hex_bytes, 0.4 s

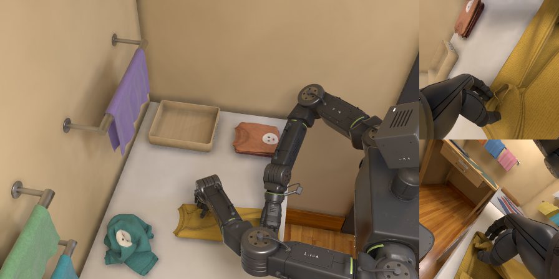R 206 1294 736, -3 98 -20, -19 -20 -96, 31, tips 13 17 104, 18 61 105, 4 61 105, -11 62 103, -24 67 92. L -19 1287 822, -27 93 -25, -18 -31 -93, 32, tips 13 -17 105, 18 -62 105, 3 -61 105, -11 -60 103, -24 -63 92. Base. Camera 2121, 0 75 67, 100 0 0

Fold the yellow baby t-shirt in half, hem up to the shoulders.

7FD7697F79527E97FB9297FB80F7FC80080080080080080080F80A7F980E7EA8007F47747E699E8807B391B7FF7EB7FF7FE80D8028008008008077E67FC800800800800800800
